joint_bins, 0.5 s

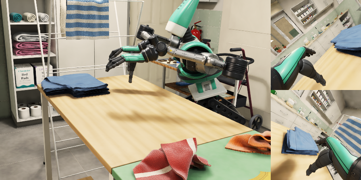R joints 128 -4 -89 101 44 -100 100, 505 172 138, 47 1 -88, 88 1 47, 96, tips 15 -12 123, 21 104 125, 4 107 126, -12 107 122, -28 105 102. L joints 103 121 -68 131 76 -40 29, 482 457 149, 47 6 -88, -87 -11 -47, 96, tips 16 12 123, 21 -104 125, 4 -107 125, -13 -107 122, -28 -103 103. Torso joints 105. Base. Camera 367 1774 478, 3 -96 -29, -100 -4 3

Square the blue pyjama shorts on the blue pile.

done
